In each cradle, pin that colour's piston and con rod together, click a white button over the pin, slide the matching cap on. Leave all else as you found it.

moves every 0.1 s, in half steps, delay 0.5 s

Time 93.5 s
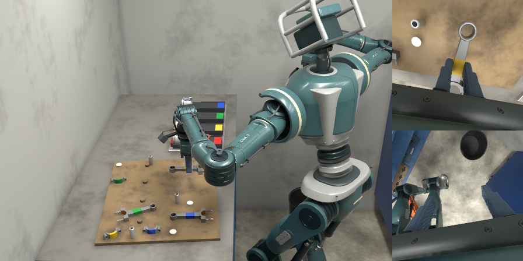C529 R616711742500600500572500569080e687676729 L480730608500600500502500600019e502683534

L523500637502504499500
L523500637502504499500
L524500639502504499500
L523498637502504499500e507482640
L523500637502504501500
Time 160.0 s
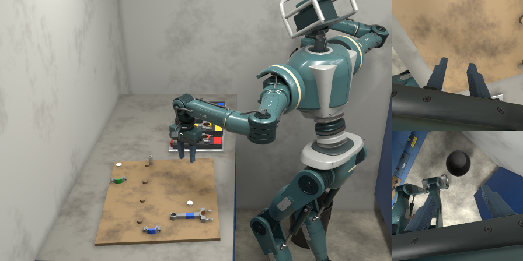C529 R626711792500600500572500569080e696676780 L478728611500600500416500554036e541673570

L500540473
L498528494
hold
L501500502
hold
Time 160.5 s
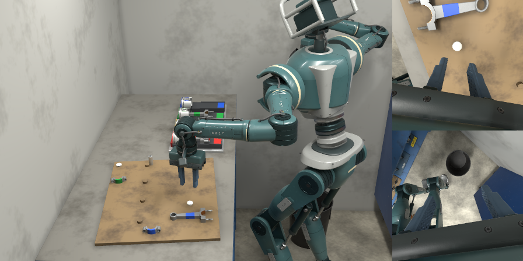C529 R626711792500600500572500569080e697676780 L479733583500600500407500537036e551673568

L500502500
L500514500
L501528502
L499538504
L499542502
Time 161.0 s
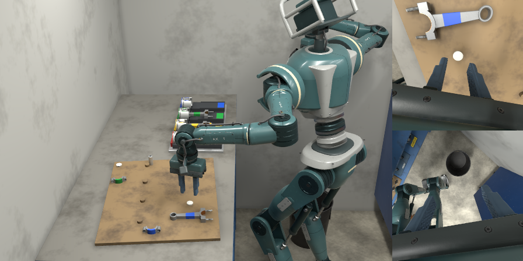C529 R626711792500600500572500569080e696676780 L479738581500600500407500536036e552674568

L501538502
L500530500
L500516500
L500506500
hold
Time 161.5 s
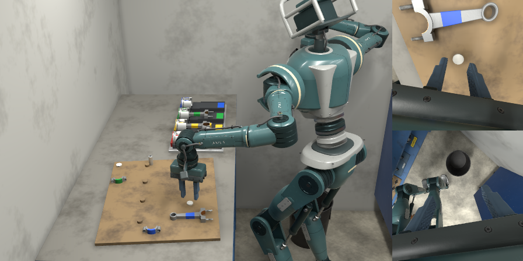C529 R626711792500600500572500569080e696676780 L479744582500600499407501536036e551675568

hold
L500500500500500500464
hold
hold
hold
hold
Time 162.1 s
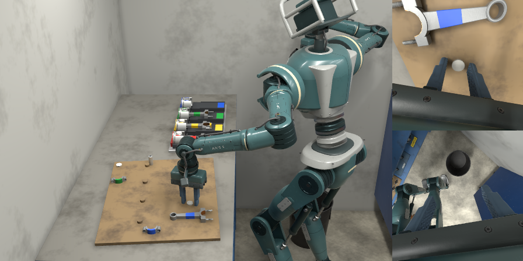C529 R626711792500600500572500569080e696676780 L479749582500600499407501536036e550676568

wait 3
L500478500e506504498
L499452504
L499426517500504500500
L499412538500508500500
L500422573502516499500
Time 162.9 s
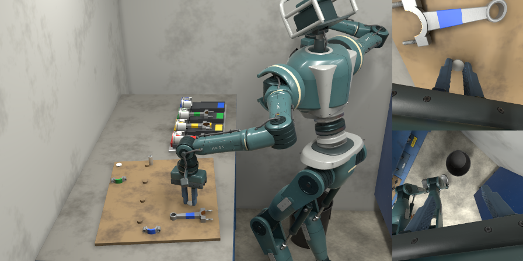C529 R626711792500600500572500569080e696676780 L479749582500600499407501536020e550676568

L499444607502522499500
L497472626499528498500e448504508
L494490631499530498500
L495498633500532500500
L497500635500534500500
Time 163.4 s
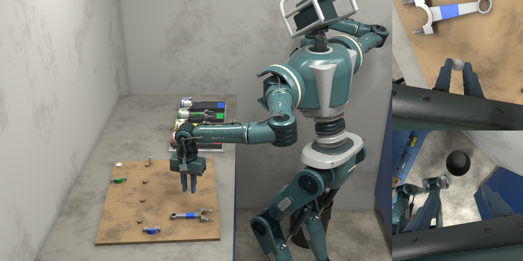C529 R626711792500600500572500569080e697676780 L479736585500600499408500539020e551673568

L497500635502536499500
L497500635502536499500
L497500635502538499500
L497500635500538500500
L495500633500538500500
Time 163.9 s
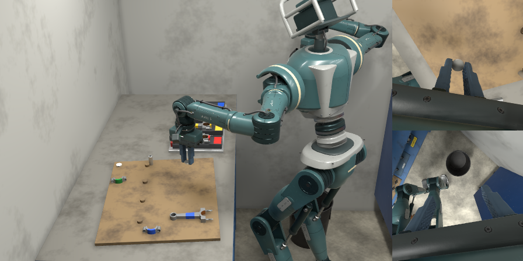C529 R626711792500600500572500569080e696676780 L478728620500600499422501562020e532673572

L495500633500538500500
L497500635502538499500
L499500634502538499500
L497500633500538500500e434508619
L497500633500536500500
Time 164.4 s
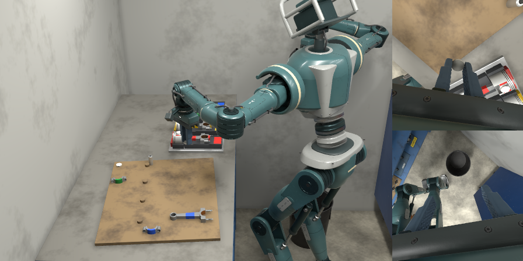C529 R626711792500600500572500569080e696676780 L477728651501600499444501583020e510675585

L497498635502534499500
L499500634502532499500
L497500635502530499500
L497502633501526502500
L498506622501522502500
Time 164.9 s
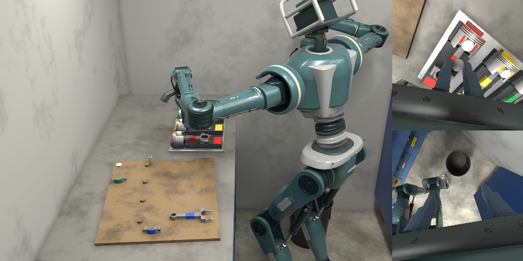C529 R626711792500600500572500569080e696676780 L476728686501600498475502597020e489679613

L499510605502516499500
L498518574502510499500
L496524543e509502537
L496518516
L499506504
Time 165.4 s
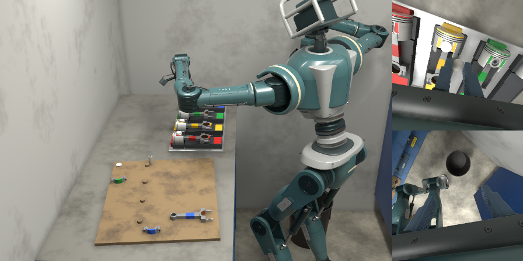C529 R626711792500600500572500569080e696676780 L476728724501600498505502600020e482680654

hold
hold
L498510501
L498520501499500498500
L500524500
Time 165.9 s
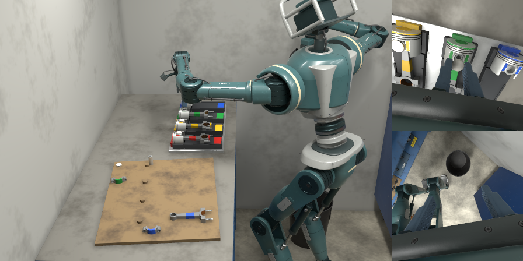C529 R626711792500600500572500569080e696676780 L475732738501600498511502599020e485681665

L500520500
L500512500
hold
L500500500
hold
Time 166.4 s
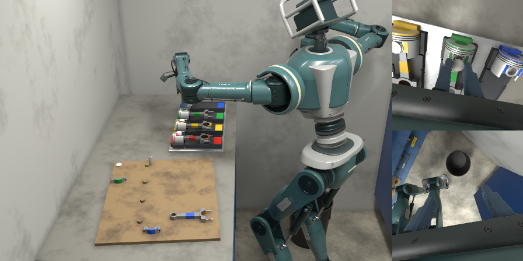C529 R626711792500600500572500569080e696676780 L475735738502600498511502599020e485682665

L500500500498500501510
L500500500498500501509
L500500500500500500500
hold
L500498500
L500490500502500501500
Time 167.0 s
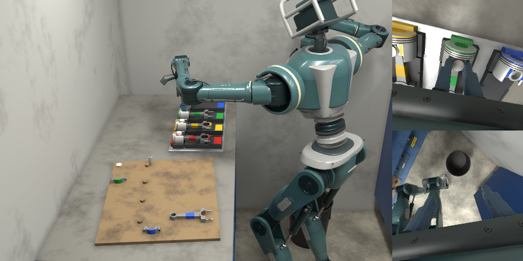C529 R626711792500600500572500569080e696676780 L475737738502600498511501599020e485683665

L500482500503500503500
L500484500
hold
hold
hold
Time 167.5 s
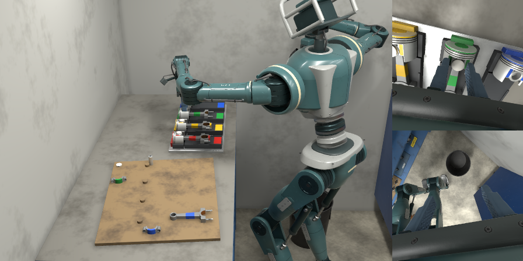C529 R626711792500600500572500569080e696676780 L475737738502600498511502599029e485683665

L499500498500500500471
hold
hold
hold
hold
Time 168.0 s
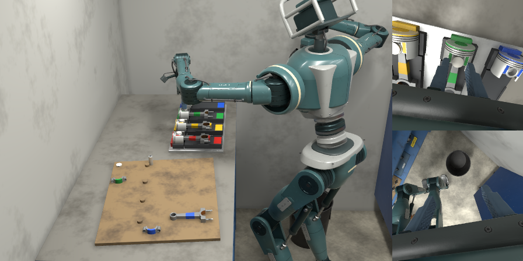C529 R626711792500600500572500569080e696676780 L475734738500600499511501599029e484682664

hold
L500502500
L501508502
L501512502
L500510500
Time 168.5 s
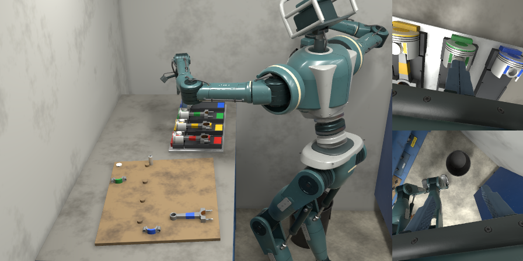C529 R626711792500600500572500569080e696676780 L475734738500600499511501599000e484682664

hold
hold
L500508500
L500514500
L500520500
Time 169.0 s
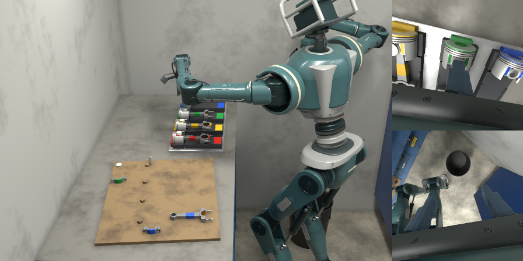C529 R626711792500600500572500569080e696676780 L475736738500600499511501599000e485683664

L500526500
L499532498
L499536498
L499536498
hold
hold
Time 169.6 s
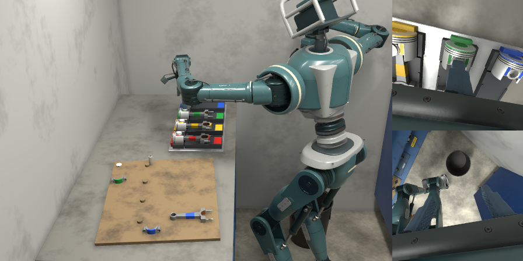C529 R626711792500600500572500569080e696676780 L475736738500600500511500599000e485683664

L499514496498500499540
L496492489499500498540
L479470460499504498540
L461452428500510500540e486476435
L449460401500520500540e487476410
L442480386500528500540e492484398
L438494381500534500535
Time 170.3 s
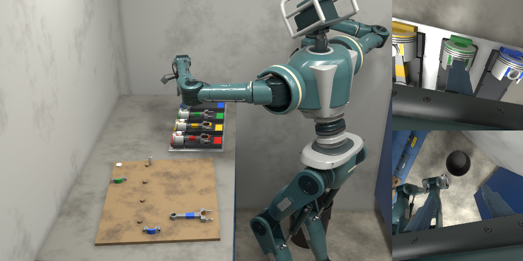C529 R626711792500600500572500569080e697676780 L475736738500600500511500599005e484683663

L436498381500538500500
L436500381500542500500
L438500381500544500500
L438500381500544500500
L438500379498546501500
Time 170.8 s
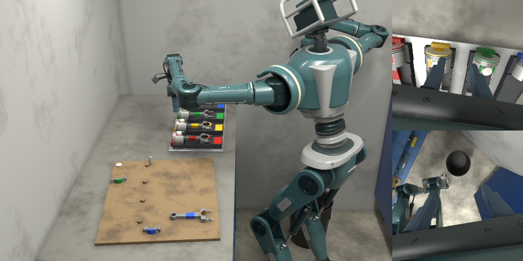C529 R626711792500600500572500569080e696676780 L465729718500600500524500597045e482679646

L438500381498546501500e521490439
L438500381500546500500
L436500381500546500500
L436502380498546501500
L439500383498544501500
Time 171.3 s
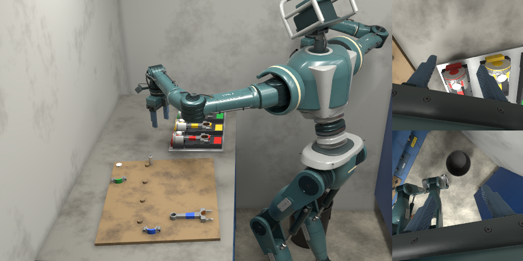C529 R626711792500600500572500569080e696677780 L449728687500600500557500582071e485679622

L438500381500542500500
L438502381501540502500
L439508383499536502500
L445522396499528502500
L453534414498522501500
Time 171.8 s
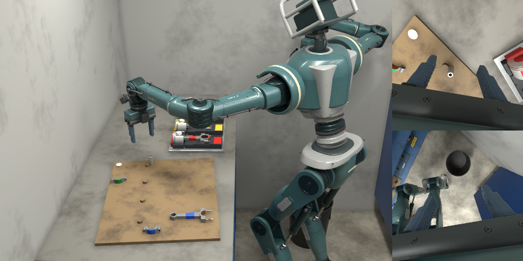C529 R626711792500600500572500569080e696676780 L431728653500600499587500549071e491678608

L471542448
L488542481
L495528497
hold
hold
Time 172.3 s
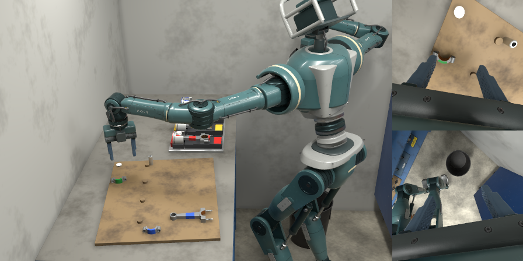C529 R626711792500600500572500569080e696676780 L417730626500600500597500523071e490679610

hold
hold
hold
L501500502
hold
